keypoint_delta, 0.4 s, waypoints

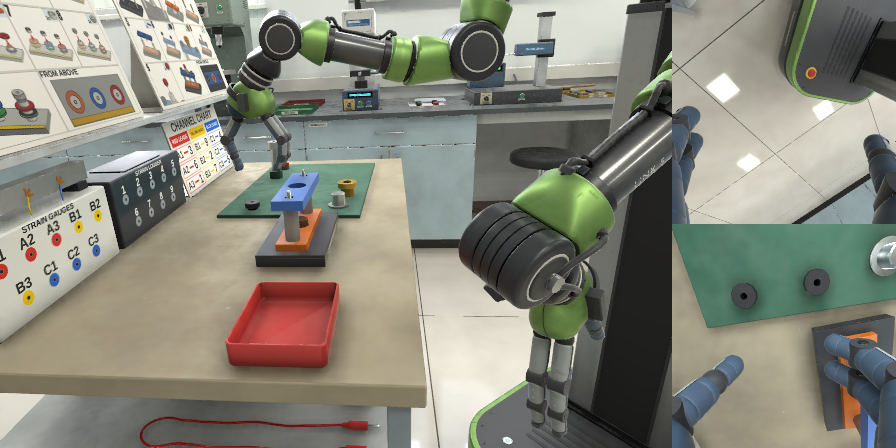R -160 195 866, 2 100 -1, 98 -2 -21, 65, tips 0 -42 145, 12 40 147, -12 40 146. L 263 373 446, 29 95 10, 68 -28 68, 126, tips 0 75 145, 12 -74 147, -12 -74 147. Base. Camera 1114, -2 36 93, 100 5 0

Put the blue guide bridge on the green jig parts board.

R579469383491499495502502510t500500500i500500500m500500500 L500500500500500500500500500 B500500500
